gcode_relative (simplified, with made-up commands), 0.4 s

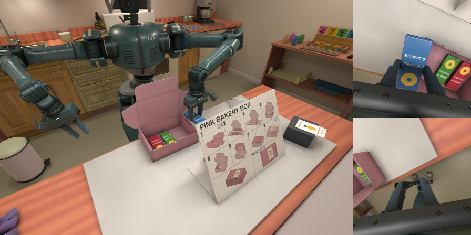R 436 -311 968, 3 35 -94, -6 -93 -35, 34. L 438 181 931, 1 0 -100, 37 -93 0, 49. Base. Camera 1025 -99 1426, -75 24 -61, 31 95 -1

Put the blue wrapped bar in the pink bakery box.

T2 G91 G1 X-2.0 Y-67.7 Z2.2 A0.2 B-0.1 C-8.5 S47.5
